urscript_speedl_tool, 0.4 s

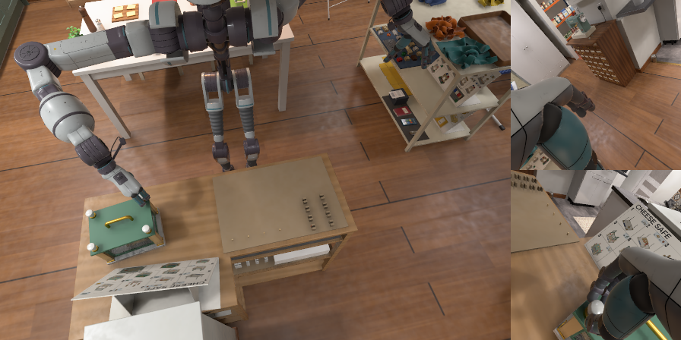R -497 1027 510, -1 100 2, 69 2 -73, 17, tips 21 39 153, 34 76 154, 9 77 154. L 572 801 979, 1 100 0, -96 1 27, 119, tips 22 14 152, 30 -130 154, 6 -130 154. Base. Camera 1210, -3 86 52, 100 4 0

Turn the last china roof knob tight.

speedl(in_tool([0.001, 0.000, 0.000, -0.01, 0.01, 1.15]), a=5) # right
rq_move(249) # right
set_thumb([0.000, 0.000, 0.000]) # right
set_index([0.000, 0.000, 0.000]) # right
set_middle([0.000, 0.000, 0.000]) # right
speedl(in_tool([0.000, 0.000, 0.000, 0.00, 0.00, 0.00]), a=5) # left
rq_move(0) # left
set_thumb([0.000, 0.000, 0.000]) # left
set_index([0.000, 0.000, 0.000]) # left
set_middle([0.000, 0.000, 0.000]) # left
set_base([0.000, 0.000, 0.000])
